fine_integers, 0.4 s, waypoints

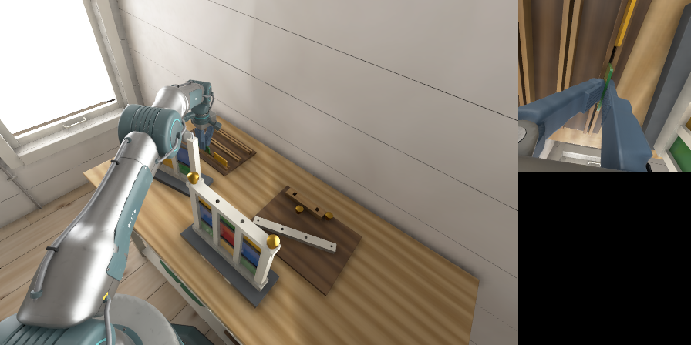R 702 373 789, 0 0 -100, -99 10 0, 3. Base. Camera 141 -202 1500, 60 32 -73, 56 -82 11
70153,37337,78885,-21051,23278,-10,254,0,0,0

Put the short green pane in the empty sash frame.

66991,37618,92034,-22013,22404,76,0,-1,0,1
